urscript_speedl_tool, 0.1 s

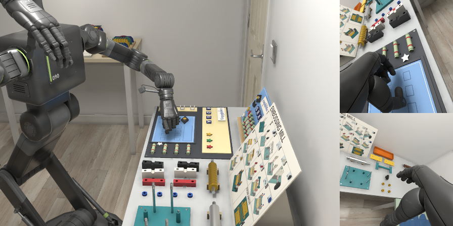R -294 269 867, -1 100 0, 89 1 -45, 96, tips 15 -12 123, 21 106 124, 4 106 125, -13 107 122, -28 104 102. L -35 794 1448, 0 100 0, -17 0 99, 16, tips 18 -25 106, 17 -69 108, 6 -44 74, -10 -40 66, -21 -39 60. Base. Camera 818, -1 44 90, 100 2 0

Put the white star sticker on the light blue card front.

speedl(in_tool([0.000, 0.000, 0.000, 0.00, 0.00, 0.00]), a=5) # right
rq_move(0) # right
set_thumb([0.000, 0.000, 0.000]) # right
set_index([0.000, 0.000, 0.000]) # right
set_middle([0.000, 0.000, 0.000]) # right
set_ring([0.000, 0.000, 0.000]) # right
set_little([0.000, 0.000, 0.000]) # right
speedl(in_tool([0.068, -0.155, 0.032, -0.06, -0.02, 0.61]), a=5) # left
rq_move(212) # left
set_thumb([0.000, 0.000, 0.000]) # left
set_index([0.000, 0.000, 0.000]) # left
set_middle([0.000, 0.000, 0.000]) # left
set_ring([0.000, 0.000, 0.000]) # left
set_little([0.000, 0.000, 0.000]) # left
set_base([0.000, 0.000, 0.00])
